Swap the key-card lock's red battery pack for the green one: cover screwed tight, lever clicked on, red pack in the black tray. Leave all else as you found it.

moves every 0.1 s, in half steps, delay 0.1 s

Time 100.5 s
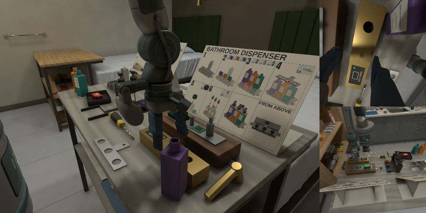C523 R499575359499600500418500442072e468420343

R501542503
R502528505
R503512503
hold
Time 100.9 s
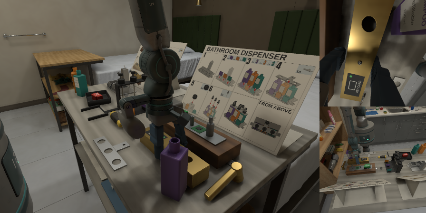C523 R500583360500600500418500442067e472427346

hold
R498498499
R498498499500500500460
R498498499500500500460
R498498499500500500460
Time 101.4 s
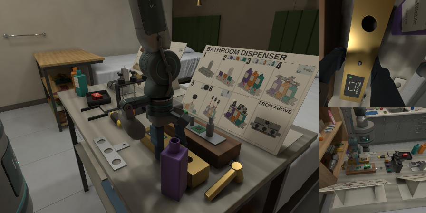C523 R500583360500600500418500442061e473428346

R497498501500500500490
R497498501500500500490
R497498501500500500490
R498498499
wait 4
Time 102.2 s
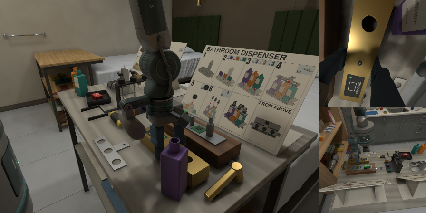C523 R500583360500600500418500443060e473428346

R498484499
R498468499
R498444499
R498424499
R497400501
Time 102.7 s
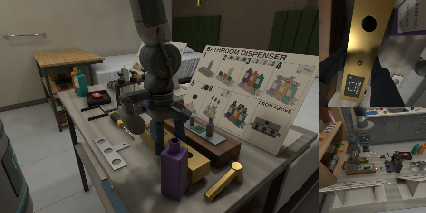C523 R500578360500600500418500442060e470424345

R502384505
R518386527
R540404554
R564438584
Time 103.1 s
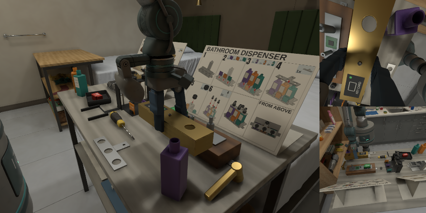C523 R501557361500600501418501443060e459410340

R576470599
R571502593
R556520575
R530540542
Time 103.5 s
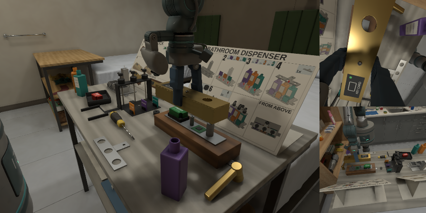C523 R515550379499600499418499442060e461414347

R509554516
R498564499
R497562497
R497550497501500498500
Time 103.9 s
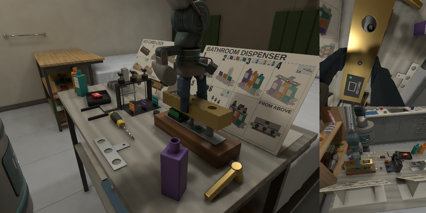C523 R519560384500600500418500442060e466423352

R498532499
R498514499
hold
hold
